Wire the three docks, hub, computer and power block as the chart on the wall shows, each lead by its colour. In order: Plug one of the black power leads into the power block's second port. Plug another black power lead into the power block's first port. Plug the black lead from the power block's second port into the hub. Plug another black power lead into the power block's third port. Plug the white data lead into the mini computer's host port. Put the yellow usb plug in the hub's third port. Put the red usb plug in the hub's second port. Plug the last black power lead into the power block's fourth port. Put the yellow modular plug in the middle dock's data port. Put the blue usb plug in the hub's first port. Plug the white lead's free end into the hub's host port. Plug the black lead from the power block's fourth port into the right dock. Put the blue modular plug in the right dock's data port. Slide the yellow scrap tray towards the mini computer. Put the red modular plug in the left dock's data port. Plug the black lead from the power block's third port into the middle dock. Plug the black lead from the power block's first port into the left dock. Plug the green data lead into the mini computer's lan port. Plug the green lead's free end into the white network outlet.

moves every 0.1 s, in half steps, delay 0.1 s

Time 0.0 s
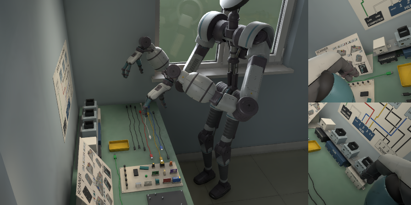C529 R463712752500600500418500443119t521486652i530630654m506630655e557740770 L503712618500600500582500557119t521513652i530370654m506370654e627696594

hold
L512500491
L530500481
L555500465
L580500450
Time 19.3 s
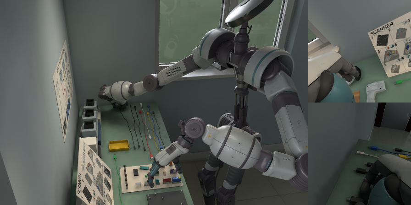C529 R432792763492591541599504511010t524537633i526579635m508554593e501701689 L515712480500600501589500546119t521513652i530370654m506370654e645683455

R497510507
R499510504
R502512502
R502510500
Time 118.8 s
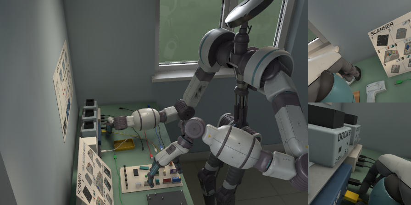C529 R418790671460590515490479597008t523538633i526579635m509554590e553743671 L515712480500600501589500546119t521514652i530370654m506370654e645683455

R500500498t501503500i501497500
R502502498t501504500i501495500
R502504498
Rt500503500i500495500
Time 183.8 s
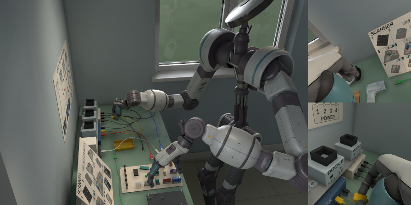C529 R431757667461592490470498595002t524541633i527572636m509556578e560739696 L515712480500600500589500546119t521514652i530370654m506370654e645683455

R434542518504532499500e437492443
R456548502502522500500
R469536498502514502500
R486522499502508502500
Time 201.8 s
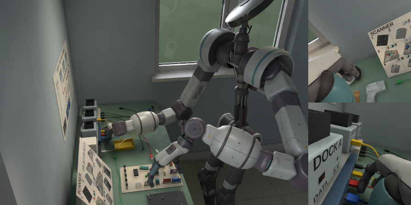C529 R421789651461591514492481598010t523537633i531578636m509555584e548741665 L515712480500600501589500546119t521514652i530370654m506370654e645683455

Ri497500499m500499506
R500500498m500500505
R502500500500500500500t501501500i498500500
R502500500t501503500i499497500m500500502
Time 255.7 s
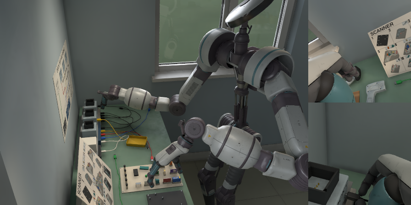C529 R403766721460591504490491599000t524544634i527572636m509554593e542737676 L515712480500600501589500546119t521514652i530370654m506370654e645683455

R500502500t500502498i500496498
R496500499t501508495i501491494m500500497
R491500498t502511493i502489492m500499496
R489498496t502509495i502491495
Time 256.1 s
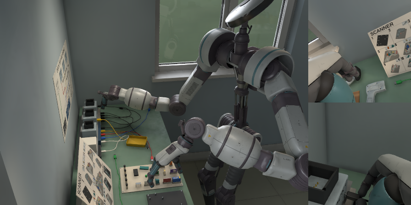C529 R403767721460592504490491599000t523545633i527570635m509555591e542737676 L515712480500600501589500546119t521514652i530370654m506370654e645683455

R487496494t502511495i502489494m500500496
R482496493t503512494i502488493m500500496
R482498493t504514493i503486492m500500496
Rt505515492i503484491m500500496
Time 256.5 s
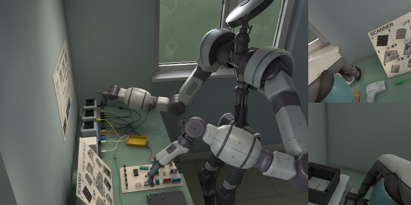C529 R402766721460591504490491599000t522545632i527571635m509554586e541737676 L515712480500600500589500546119t521514652i530370654m506370654e645683455

R489502496m500500496
Ri501484490m500500496
Rm500500497
Rt505512495i498485491
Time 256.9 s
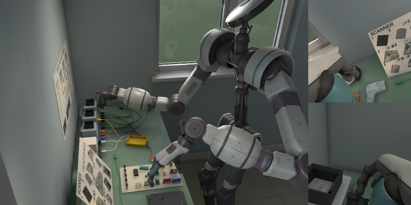C529 R401766720459591504490491599000t521545632i531571636m509554581e540736675 L515712480500600500589500546119t521514652i530370654m506370654e645683455

R500502500t503504499i502495498m500500501
R505502503t501500500i504500500m500500502
R505502503t501499500
R506500501500502500500i502501500
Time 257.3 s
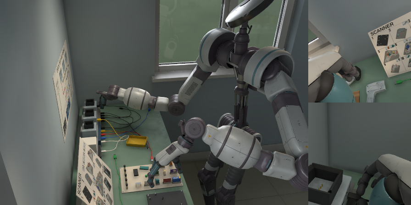C529 R402766721460591504490491599000t521545633i532571636m509554582e540737675 L515712480500600501589500546119t521513652i530370654m506370654e645683455

R521490504500504500500t500499500i501501500
R542478507500508500500t501497500i500505500m500500503
R559458512500522500500t501493500i497508499m500500506
R570446514498536500500t502491501i496509499m500500507
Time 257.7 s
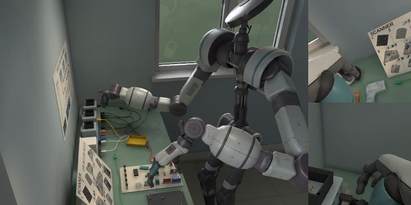C529 R407763722460591506494491599002t522542633i533575636m509554584e543738675 L515712480500600501589500546119t521513652i530370654m506370654e645683455

R578458516496546499500t501494501i495506500m500500506e506506466
R586484523496552499500t501497500m500500505e506506466
R588506527498556498500t501499500i497501500e508508464
R589516528498556498500e508508464
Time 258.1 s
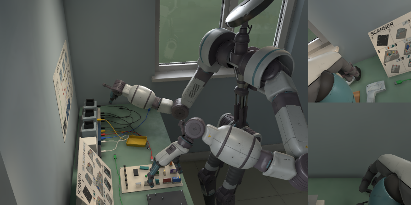C529 R424756726462591516526494596012t524535633i528582636m509554592e546740669 L515712480500600501589500546119t521514652i530370654m506370654e645683455

R588520526498556500500
R589520528498556500500
R591522528498556500500
R591520528498556500500
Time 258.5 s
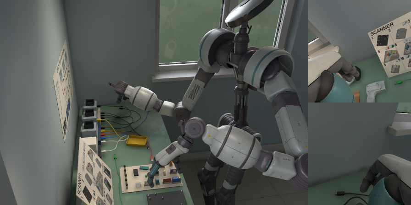C529 R443760733469591527560497580013t524535633i526582635m509554592e549742661 L515712480500600500589500546119t521514652i530370654m506370654e645683455

R589520528498556500500e499498482
R589522528500556500500e496498489
R589522528500556500500
R589524528498556500500
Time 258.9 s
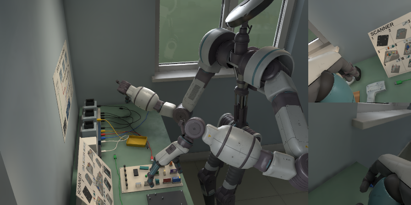C529 R461764738479591536586500551013t524535633i526582635m509554592e549742657 L515712480500600500589500546119t521514652i530370654m506370654e645683455

R585524529498556500500e468486457
R580532528500556500500e445474433
R573548523500556500500e427462424
R564562519500554502500e422454439
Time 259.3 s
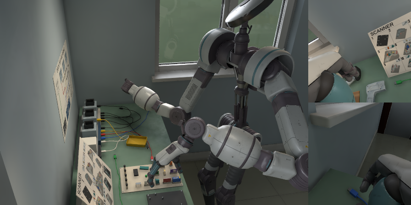C529 R479770745492591540599502515013t524535633i526582635m509554592e544740648 L515712480500600500589500546119t521514652i530370654m506370654e645683455

R547572514502546502500e423452457
R530572509502538500500e440462485
R519560503502528498500
R511542504502520500500
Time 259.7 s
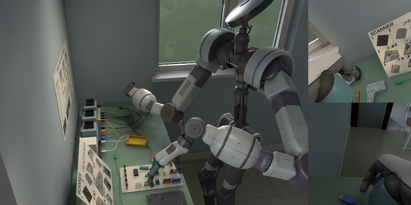C529 R489784747503591541599504485013t524535633i526582635m509554592e530731639 L515712480500600501589500546119t521514652i530370654m506370654e645683455

R506522501
hold
hold
R500500500
